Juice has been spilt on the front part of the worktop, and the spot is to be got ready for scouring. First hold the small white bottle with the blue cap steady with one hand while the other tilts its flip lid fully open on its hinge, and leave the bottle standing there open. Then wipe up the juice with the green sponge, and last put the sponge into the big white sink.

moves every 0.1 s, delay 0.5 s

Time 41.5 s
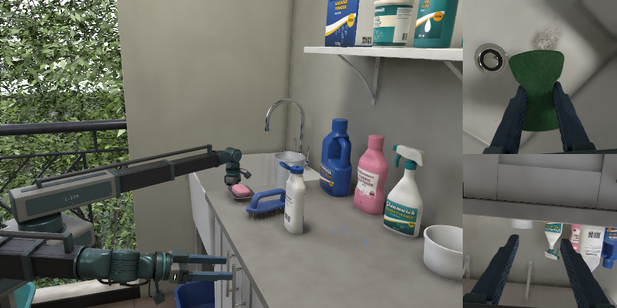C517 R494636447595519524476500597056e410622436 L502686649504600498451500413032e479622635

R499510499e499514501 L499511499e499514500
R499504500e500506501 L499503499e500506500
L499498500
hold
hold
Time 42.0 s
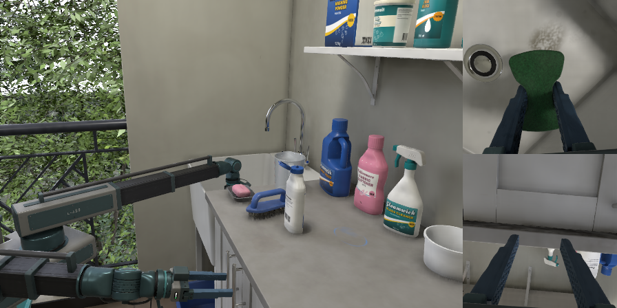C517 R495647448595518524476500597056e410635436 L502699649504600497451500413032e479635635

L499498499500500500540
L499498499500500500540
L499498500500500500540
L499498500500500499537
hold
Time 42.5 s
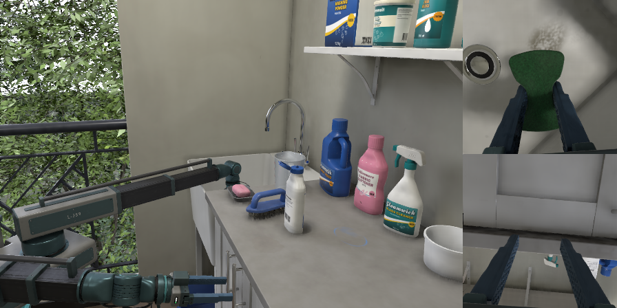C517 R495649448596517524476500597056e410638436 L502701649504600497451500413032e479638635

hold
hold
hold
hold
hold
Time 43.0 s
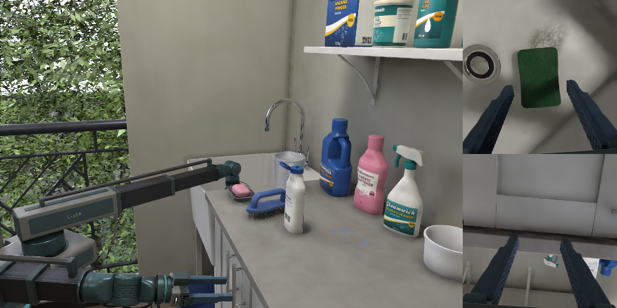C517 R495650448596517524476500597056e410638436 L502701649505600497451500413072e479638635

hold
hold
L500497500
hold
L500497499
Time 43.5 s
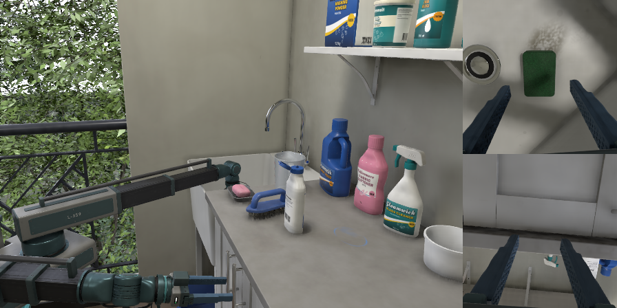C517 R495650448596517524476500597056e410638436 L502701649505600497451500413080e479638635

hold
hold
hold
R499497499 L499496500
R499493499e500494501 L499492500e501494501
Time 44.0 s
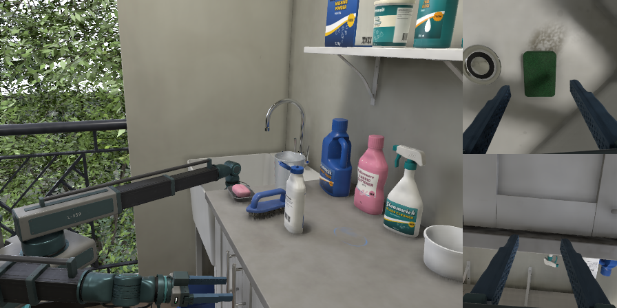C517 R495650448596517524476500597056e410638436 L502701649505600497451500413080e479638635

R498488499e500489501 L499487500e501489501
R498482500e500484501 L499481500e501484500
R499478500e500480501 L499476500e501480500
R499473500e500477501 L499472500e501477501
R499469499e499477501 L499468500e501477501
